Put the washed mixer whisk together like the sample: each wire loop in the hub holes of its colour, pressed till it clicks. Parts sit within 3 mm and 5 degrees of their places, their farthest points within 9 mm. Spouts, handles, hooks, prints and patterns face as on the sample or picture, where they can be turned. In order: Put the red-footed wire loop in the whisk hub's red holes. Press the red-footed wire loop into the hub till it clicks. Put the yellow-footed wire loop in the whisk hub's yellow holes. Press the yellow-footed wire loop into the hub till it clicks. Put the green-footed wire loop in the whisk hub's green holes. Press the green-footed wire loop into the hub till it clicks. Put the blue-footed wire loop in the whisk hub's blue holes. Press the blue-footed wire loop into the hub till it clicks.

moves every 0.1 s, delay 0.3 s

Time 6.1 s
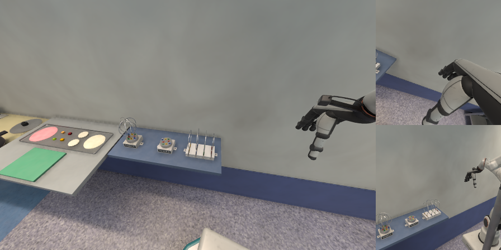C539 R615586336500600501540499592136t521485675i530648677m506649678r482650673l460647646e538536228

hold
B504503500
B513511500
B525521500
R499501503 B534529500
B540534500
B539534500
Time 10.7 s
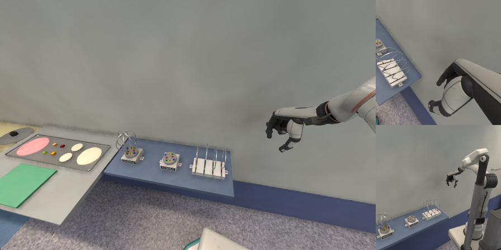C539 R593596349501600500474500597030t522527677i522596678m509561605r486557594l470555585e545534235

R477510507500482501500t500511500i500495500
R477510508500483501500t500511500i500497500
R477510508500482502500t500501499i500497499
R477510507500482502500t501511497i502486496m500501497r500501498l500500498
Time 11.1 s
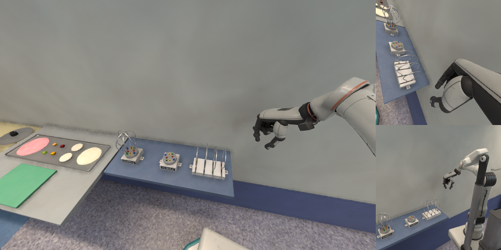C539 R582601353501600500448500586012t521541677i522586678m509561605r486557594l470555585e549533239

R477510507500482501500t500503500i500499500m500501500r500501500l501500500
R476510508500482501500t500501501m500500501r500500501l500500501
R477510508500483501500t499500501l500500501
R477510507500482501500t500506498i501495498m500500499r500500499l500500499
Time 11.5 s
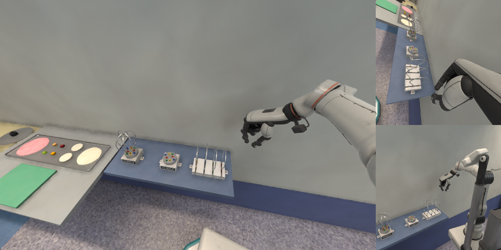C539 R571605356501600500427500568000t522550675i523576676m509562604r486558593l470555584e553533245

R477510507500482501500t500501500i500501500m500500499r500500499l501500500
R477513508500483501500t500503500i500498500
R479519507500484501500t501508498i501494498m500500496r500500497l500501497
R484521505500487500500t500499501i499503501m500500501r500500501l500500501
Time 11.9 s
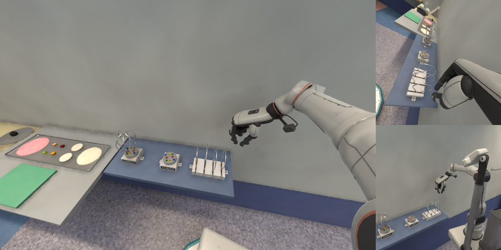C539 R561610360500600500411500545000t522552675i523578677m509562605r486557593l470555584e556534254

R491519502500493500500l500500501
R496514500500497501500
R500507499
Ri500501500
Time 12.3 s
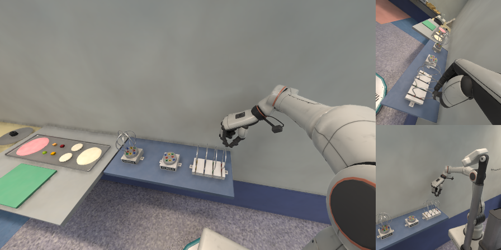C539 R553619362501600500404501527000t521552676i523581678m509562605r486557594l470555584e558535261

hold
hold
hold
hold
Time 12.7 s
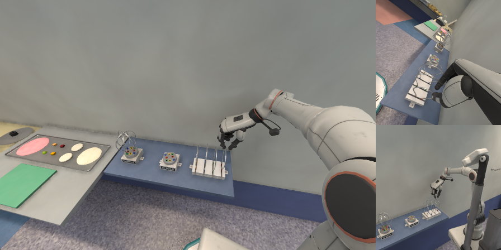C539 R553621362500600500404500527001t521550677i523582678m509562606r486557594l470556585e558535262

hold
R500499498
hold
R501499498
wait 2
R498502495
R497506491
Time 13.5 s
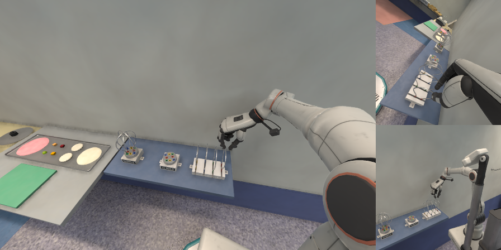C539 R553621362500600500404500527001t521550677i523582678m509562606r486557594l470556585e558535262

R497510490
R499511493t500504500i500498500
R500511496t500506500i500496500
R500509499t500506500i500495500
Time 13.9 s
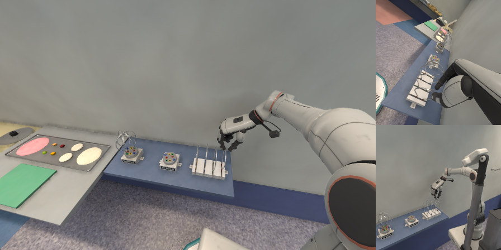C539 R552623360500600500404500527001t521550677i523582678m509562606r486557594l470556585e557535260

R500505499t500506500i501495500
Rt500502500
Rt501504498i501496498m500500499r500500499l500500499
Rt501506497i501494497m500499495r500500496l501500496
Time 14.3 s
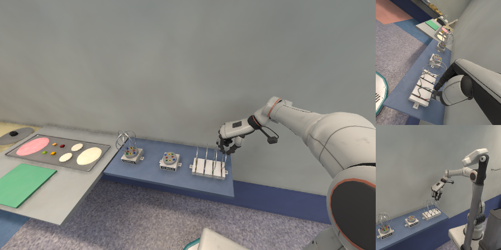C539 R552628359500600500404500527000t521556677i523579678m509562606r486557594l470556585e557535260

Ri500495498
Rt500506499i500494499m500500495r500500496l501501496
Rt500506499i501494499m500500495r500500496l501501496
R500496499r500500496
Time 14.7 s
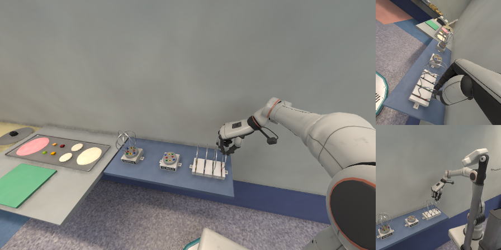C539 R552628359500600500404500527000t522557676i523577678m509562603r486557591l470556582e557535260

R500491499m500500496r500501496l500501497
R501484499500501500500
R501477499500502500500m500501497r499501497l500501498
R500468499500504500500
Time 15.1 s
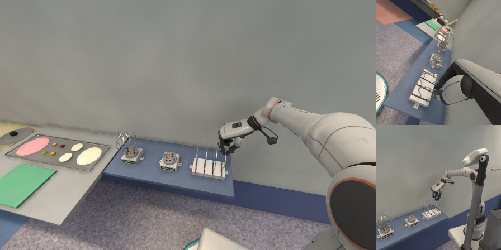C539 R552627359500600500404500527000t521557677i523577679m509562597r486557587l470557578e557535260

R500460500500506500500t501506498m500501498r499502498
R499454500500507500500
R497450500500509500500
R493449500500511500500
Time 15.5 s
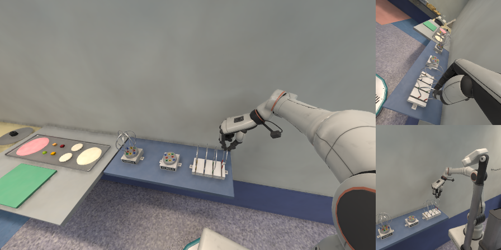C539 R552615359500600500405500531000t521557677i523577679m509563594r486558583l469558575e556534255

R489449501500513500500
R483454502500515500500
R477461503500516500500
R470472504500517500500
